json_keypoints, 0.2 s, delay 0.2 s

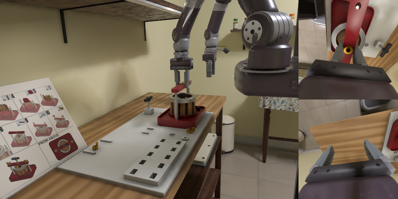R 323 -433 1029, 0 0 -100, 0 100 0, 94. L 388 -74 1026, -1 -1 -100, 100 0 -1, 32. Base. Camera 80 936 1222, 42 -88 -24, -91 -42 -5
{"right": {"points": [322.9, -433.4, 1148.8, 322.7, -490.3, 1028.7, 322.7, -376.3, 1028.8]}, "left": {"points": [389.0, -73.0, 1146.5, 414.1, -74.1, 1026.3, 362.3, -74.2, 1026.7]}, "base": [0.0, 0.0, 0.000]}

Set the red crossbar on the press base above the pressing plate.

{"right": {"points": [322.9, -433.2, 1148.7, 322.8, -490.2, 1028.7, 322.9, -376.2, 1028.7]}, "left": {"points": [388.9, -72.8, 1137.5, 398.1, -73.8, 1017.5, 378.1, -73.8, 1017.6]}, "base": [0.1, -0.1, -0.001]}
